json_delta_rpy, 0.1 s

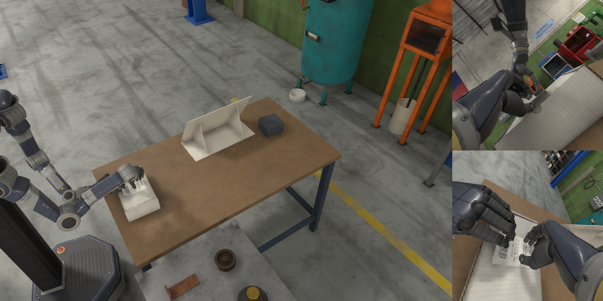R 515 -49 913, 0 3 -100, 16 99 3, 30, tips 15 25 125, 21 69 126, 4 70 126, -12 70 122, -27 72 109. L 448 -54 907, 85 6 -52, -52 15 -84, 19, tips 14 -30 125, 21 -63 125, 4 -64 125, -12 -64 121, -27 -66 110. Base. Camera 616 -1258 2186, 22 68 -69, 94 -34 -4

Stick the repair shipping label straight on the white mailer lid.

{"right": {"position": {"x": -0.1, "y": 0.0, "z": -5.7}, "grip": 0.32}, "left": {"grip": 0.20}}
